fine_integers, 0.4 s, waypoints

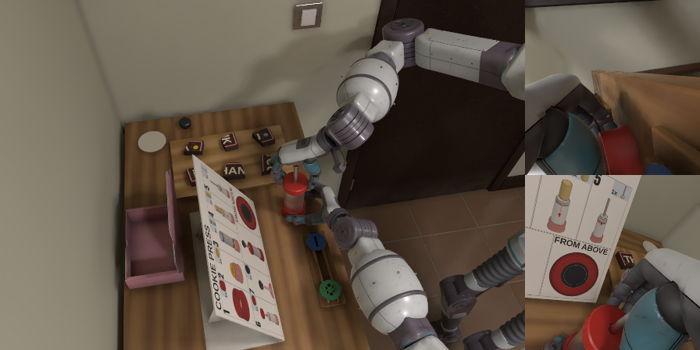R 627 -304 1013, 0 2 -100, 89 -46 -1, 60, tips 19 15 153, 30 96 155, 5 95 154. L 616 -304 888, 75 -43 -50, 50 87 -1, 63, tips 22 -13 154, 29 -97 155, 5 -96 154. Base. Camera 845 412 2022, -11 -59 -80, -98 18 0
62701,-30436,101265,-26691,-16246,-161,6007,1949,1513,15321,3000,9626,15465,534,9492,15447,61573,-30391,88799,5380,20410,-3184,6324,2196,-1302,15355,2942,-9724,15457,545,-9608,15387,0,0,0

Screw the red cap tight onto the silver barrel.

62834,-30205,101277,-28986,-12094,-44,4790,1948,1406,15320,2979,9747,15472,521,9606,15454,61581,-30472,88726,5418,20371,-3069,4902,2276,-4180,14944,2960,-8096,15238,506,-8695,15173,66,-1,0
